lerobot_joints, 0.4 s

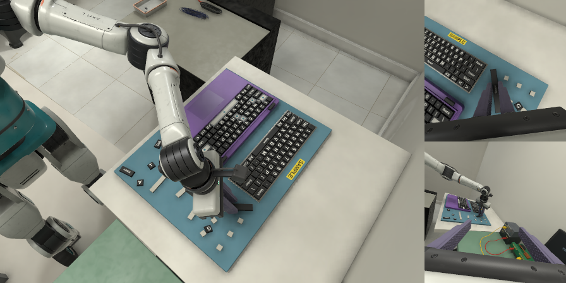R joints 6 29 28 129 -85 80 -49, 432 -206 1117, 54 82 -19, 83 -48 29, 128. L joints 71 31 -72 71 -128 87 75, 636 273 886, 28 22 -93, 61 -79 0, 16. Torso joints 380. Base. Camera 747 79 1559, -33 39 -86, 79 62 -2
{"right_j1.pos": 5.9, "right_j2.pos": 28.6, "right_j3.pos": 27.7, "right_j4.pos": 128.6, "right_j5.pos": -84.6, "right_j6.pos": 80.3, "right_j7.pos": -49.4, "right_grip.pos": 100, "left_j1.pos": 71.1, "left_j2.pos": 30.8, "left_j3.pos": -71.8, "left_j4.pos": 71.3, "left_j5.pos": -128.4, "left_j6.pos": 87.2, "left_j7.pos": 75.3, "left_grip.pos": 13, "t1.pos": 379.6, "forward.pos": 0.0, "left.pos": 0.0, "turn_left.pos": 0.0}

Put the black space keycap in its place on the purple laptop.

{"right_j1.pos": 5.9, "right_j2.pos": 28.6, "right_j3.pos": 27.7, "right_j4.pos": 128.6, "right_j5.pos": -84.6, "right_j6.pos": 80.3, "right_j7.pos": -49.3, "right_grip.pos": 100, "left_j1.pos": 73.8, "left_j2.pos": 36.5, "left_j3.pos": -70.0, "left_j4.pos": 79.0, "left_j5.pos": -124.5, "left_j6.pos": 88.7, "left_j7.pos": 66.4, "left_grip.pos": 11, "t1.pos": 379.6, "forward.pos": 0.1, "left.pos": 0.0, "turn_left.pos": 0.0}
